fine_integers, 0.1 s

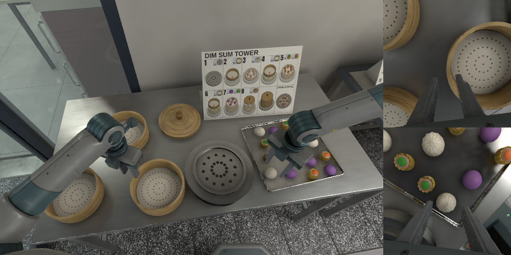R 454 -45 67, 0 0 -100, -79 -62 0, 57. L 424 476 101, 0 1 -100, -34 -94 0, 34. Base. Camera 122 256 802, 57 1 -82, 0 -100 -1
45355,-4474,6660,28230,-13721,-60,5732,42443,47618,10058,-30896,5448,92,3431,0,0,0

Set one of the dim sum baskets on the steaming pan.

45305,-4421,6691,28233,-13716,-55,5732,42511,47142,9653,-30983,5436,23,3431,-9,20,0
